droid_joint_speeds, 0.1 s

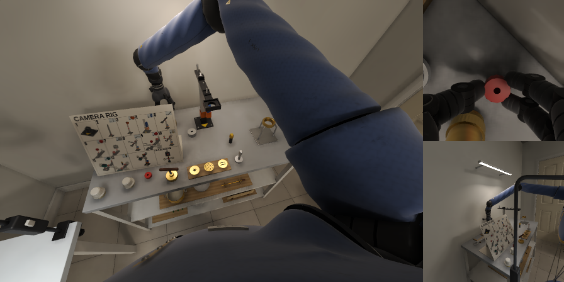R joints 107 -4 -133 68 -53 31 -144, 904 112 46, 0 -1 -100, 65 -76 1, 20, tips 0 -20 176, 15 23 178, -15 21 178. Torso joints 630. Base. Camera 133 -18 658, 60 -14 -79, -22 -98 0

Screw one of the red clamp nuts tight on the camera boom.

[0.22, -0.05, 0.15, 0.11, -0.14, 0.11, 0.14, 0.97, 0.000, 0.000, 0.000, 0.000, 0.000, 0.000, 0.000, 0.000, 0.000, -0.001, 0.000, 0.000, 0.00]
